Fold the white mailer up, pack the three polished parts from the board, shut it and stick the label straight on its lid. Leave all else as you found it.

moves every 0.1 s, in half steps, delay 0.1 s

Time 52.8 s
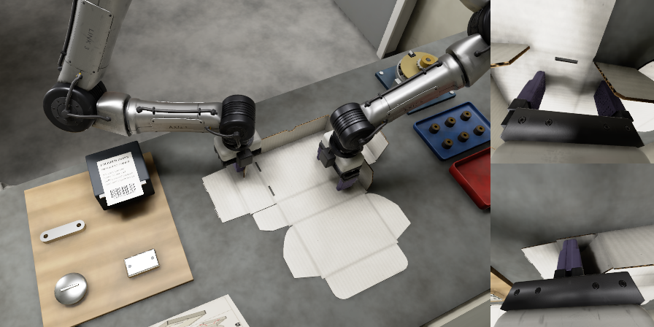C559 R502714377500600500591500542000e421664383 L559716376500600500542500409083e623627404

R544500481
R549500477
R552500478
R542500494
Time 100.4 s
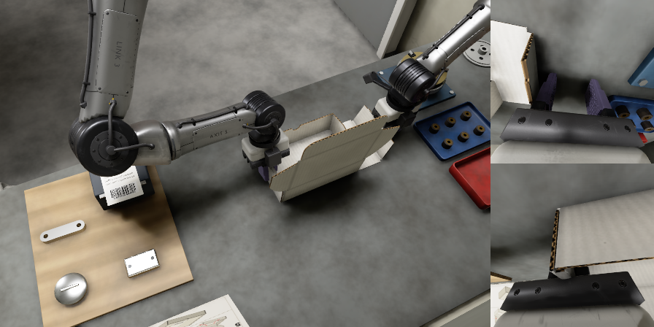C559 R518714372512596474591500542009e443648348 L596715407500600500591500542050e650626451

L489520498
L484514497
L484506495
L482508496
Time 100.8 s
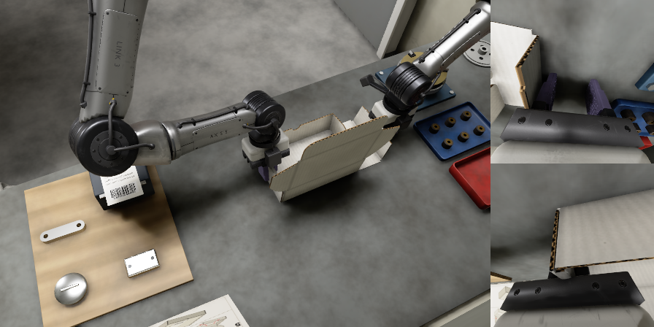C559 R518714372512596474591500542009e443648348 L593716406499600500591501542049e648628449

L484506495
L489502498
R499518498492500496500 L489494498499500498500
L489482498498500501500
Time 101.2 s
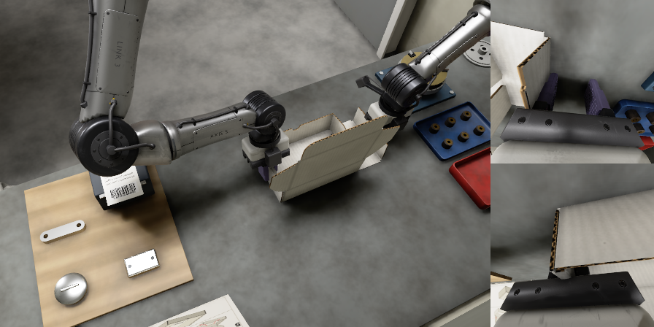C559 R518714372511596474591501542009e443648348 L591716405500600501591500542047e647629447

L488474496496500508500
L484472495491500518500
L478474493486500526500e515480525
L474476492485502530500
